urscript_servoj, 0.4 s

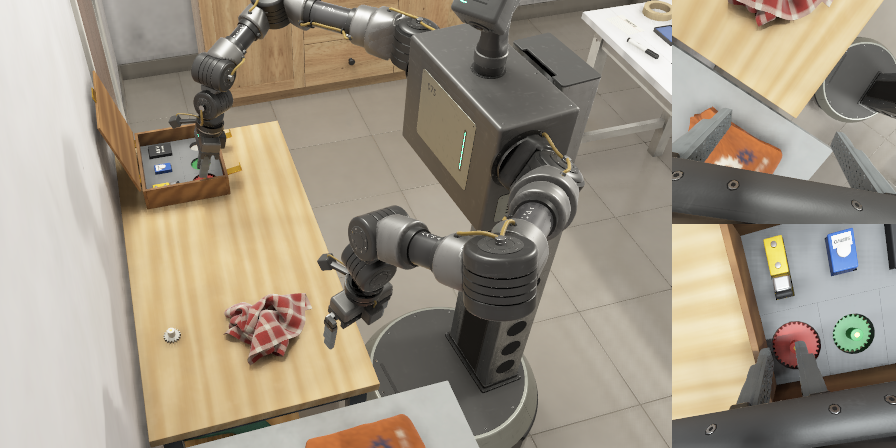R joints 95 55 -117 94 -57 -8 -46, 562 -448 878, 25 -3 -97, -11 -99 0, 26. L joints 118 43 -122 127 -60 8 -83, 440 252 1000, 4 -14 -99, -96 -27 0, 110. Torso joints 752. Base. Camera 802 1008 2111, -28 -65 -71, -92 39 1
servoj([1.6609, 0.9632, -2.0405, 1.6339, -0.9899, -0.1479, -0.8037]) # right
rq_move(196) # right
servoj([2.0571, 0.7439, -2.1251, 2.2166, -1.0445, 0.1429, -1.4441]) # left
rq_move(0) # left
set_torso([0.752])
set_base([0.000, 0.000, 0.0000])

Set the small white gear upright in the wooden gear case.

servoj([1.6968, 0.8066, -1.9997, 1.6654, -1.0155, -0.1739, -0.7037]) # right
rq_move(161) # right
servoj([2.0606, 0.7446, -2.1239, 2.2191, -1.0456, 0.1446, -1.4417]) # left
set_torso([0.751])
set_base([0.000, 0.000, 0.0002])
